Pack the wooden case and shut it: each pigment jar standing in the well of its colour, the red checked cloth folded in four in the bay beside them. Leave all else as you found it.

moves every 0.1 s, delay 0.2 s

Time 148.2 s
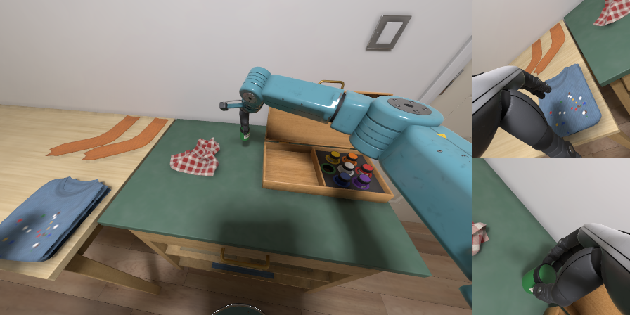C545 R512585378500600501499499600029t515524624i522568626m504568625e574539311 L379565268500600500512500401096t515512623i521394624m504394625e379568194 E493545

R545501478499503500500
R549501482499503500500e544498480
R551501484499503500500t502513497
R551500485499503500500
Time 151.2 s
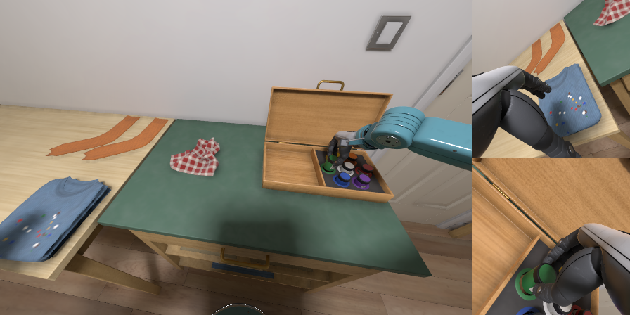C545 R587595348500600500515500599029t516524624i522568626m504568625e631541268 L379565268500600500512500401096t515512623i521394624m504394625e379568194 E493545

hold
hold
hold
R500504500
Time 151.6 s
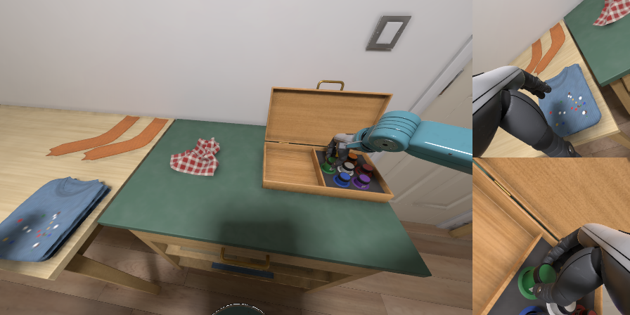C545 R587597348500600500515500599029t516524624i522568626m504568625e631541268 L379565268500600500512500401096t515512623i521394624m504394625e379568194 E493545

R500508500
R500510500
R500509500
hold
hold
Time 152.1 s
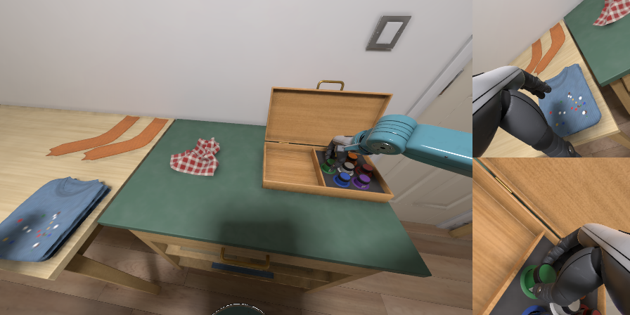C545 R587600348500600500515500599029t516524624i522568626m504568625e631542268 L379565268500600500512500401096t515512623i521394624m504394625e379568194 E493545

hold
Rt501507499i500495499m500498499
Rt499500500i500499500m500499500
Rt500499500i500501500m500501500
Rt500499500i500502500m500502500
